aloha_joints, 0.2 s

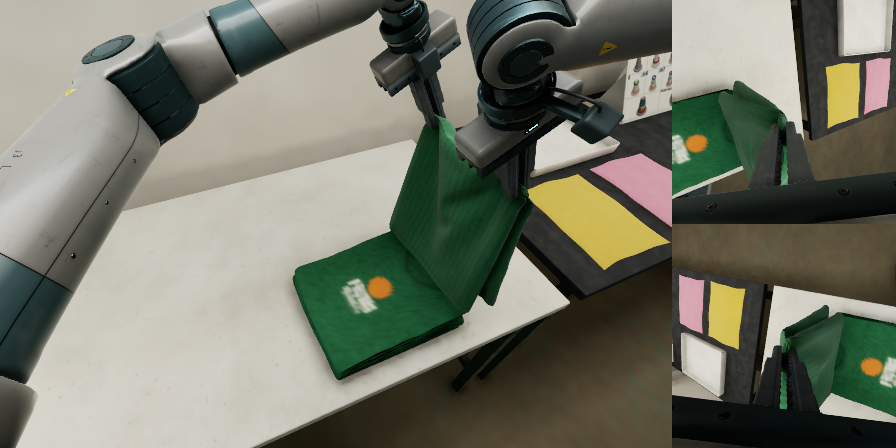R joints 121 38 -108 129 -86 101 61, 506 -268 409, 22 -43 -87, -35 80 -49, 8. L joints 92 3 -76 72 88 -75 -88, 694 -186 409, 16 -46 -87, 35 -80 48, 8. Torso joints 814. Base. Head 0 48. Camera 136 -2 737, 67 0 -75, 0 -100 0
[1.614, 0.044, -1.324, 1.248, 1.544, -1.312, -1.536, 0.06, 2.112, 0.667, -1.893, 2.255, -1.498, 1.769, 1.060, 0.06, 0.814, 0.000, 0.000, 0.000, 0.001, 0.838]

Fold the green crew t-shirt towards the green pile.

[1.626, -0.039, -1.308, 1.122, 1.563, -1.322, -1.584, 0.05, 2.121, 0.733, -1.898, 2.227, -1.553, 1.770, 0.967, 0.06, 0.814, 0.000, 0.000, 0.000, 0.000, 0.838]
